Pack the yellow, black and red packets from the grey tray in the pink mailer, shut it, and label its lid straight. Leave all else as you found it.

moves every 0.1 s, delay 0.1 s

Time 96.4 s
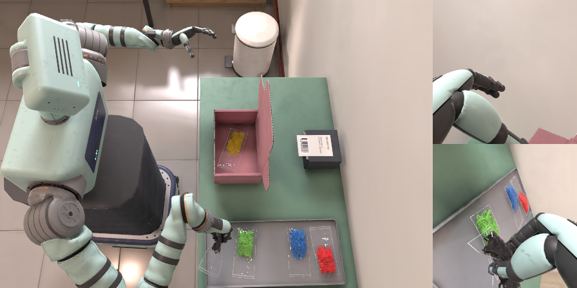C567 R509766286501593463600500502001t511528605i514541605m504541606e453736235 L492732437570491429431520430081t513510603i518411604m503411605e373742455

hold
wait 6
R500486503
R502474510
R506474524501500500500
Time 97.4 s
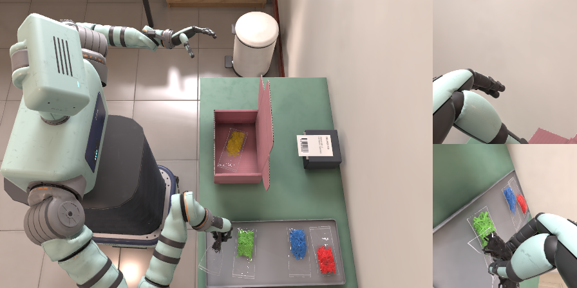C567 R509761288501593463600500502001t511528605i514541605m504541606e456735237 L491732437570491429431520430081t513510603i518411604m503411605e373742455

R509478538503499501500
R511480544503499501500e537486532
R511482546503499500500e540469528
R509484547503499500500e538466530
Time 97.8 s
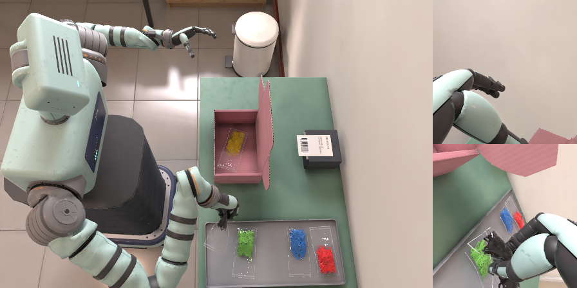C567 R514753307500594467600501504001t511528605i514541605m504541606e472728250 L492732437570491429431520430081t513510603i518411604m503411605e373742454

R508487547503499500500e533469533
R508489547503500500500e526477538
R507491548503500500500
R506493549503499499500
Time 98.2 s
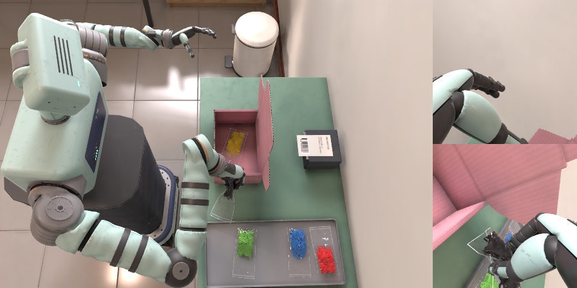C567 R518748331500595470600501504001t511528605i514541605m504541606e484717268 L492732437570491429431520430081t513510603i518411604m503411605e373742454

R506496549
R506499549503499499500e506504546
R505501549e501507546
R505506547504500499500e498505544
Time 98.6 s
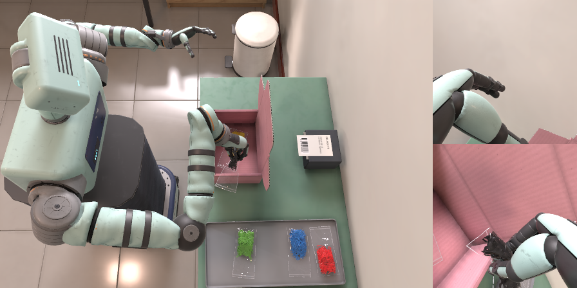C567 R520748351501596472600501504001t511528605i514541605m504541606e487717289 L492732437570491429431520430081t513510603i518411604m503411605e373742454

R505513545505500499500e498497539
R505522541505500499500e496500535
R505530535505500499500e492509530
R503537522m500493496e491515519
